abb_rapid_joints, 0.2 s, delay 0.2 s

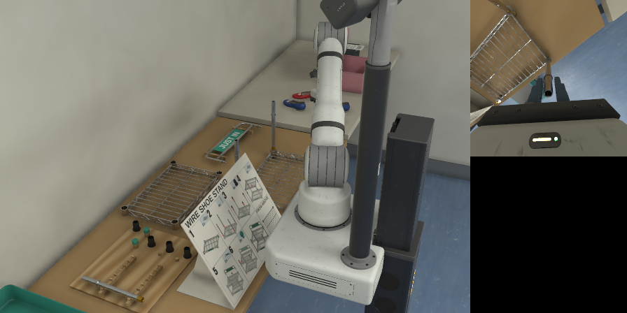R joints 74 48 79 0 53 141, 242 -613 226, 0 0 -100, -56 -83 0, 24. Torso joints 592. Base. Camera -276 1255 1196, 37 -77 -51, -91 -42 -3
MoveAbsJ [73.5,47.7,79.5,0.1,52.6,140.6], vmax, fine, tool0;
g_MoveTo 23.7;
Set_torso [591.7];
Set_base [0.0,0.0,0.0];

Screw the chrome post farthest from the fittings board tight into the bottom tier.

MoveAbsJ [73.5,47.8,79.4,0.2,52.7,109.0], vmax, fine, tool0;
